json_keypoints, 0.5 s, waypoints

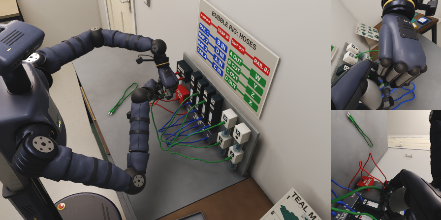R 557 101 272, 76 15 -64, -19 98 0, 0, tips 15 36 124, 16 56 125, 6 45 63, -10 42 56, -22 42 51. L 581 103 259, -5 -1 -100, -19 98 0, 12, tips 17 -28 106, 18 -66 108, 7 -43 70, -10 -41 61, -21 -40 56. Base. Camera 273 -830 1157, 22 67 -71, 95 -31 0
{"right": {"points": [466.6, 83.3, 348.3, 559.3, 91.2, 271.8, 555.5, 110.9, 271.8], "thumb": [14.8, 35.6, 124.0], "index": [16.1, 55.6, 125.4], "middle": [6.5, 45.1, 63.0], "ring": [-10.4, 42.3, 55.9], "little": [-22.1, 42.0, 50.7]}, "left": {"points": [586.8, 104.8, 378.7, 577.7, 118.9, 258.8, 583.8, 87.7, 258.9], "thumb": [17.3, -27.7, 106.1], "index": [17.6, -65.9, 107.6], "middle": [6.7, -43.0, 70.2], "ring": [-9.6, -40.9, 61.3], "little": [-21.5, -39.6, 55.7]}, "base": [0.0, 0.0, 0.000]}

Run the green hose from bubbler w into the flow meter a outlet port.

{"right": {"points": [467.1, 83.6, 347.9, 559.8, 91.4, 271.4, 555.9, 111.0, 271.4], "thumb": [18.0, 63.0, 112.1], "index": [21.5, 29.0, 112.5], "middle": [6.5, 45.0, 62.7], "ring": [-10.6, 42.6, 55.8], "little": [-21.6, 41.5, 50.9]}, "left": {"points": [590.1, 105.0, 389.1, 580.2, 119.4, 269.3, 586.4, 89.0, 269.2], "thumb": [17.3, -27.7, 106.0], "index": [17.8, -65.5, 107.9], "middle": [5.8, -43.6, 73.2], "ring": [-9.6, -40.7, 65.2], "little": [-21.5, -39.4, 58.2]}}
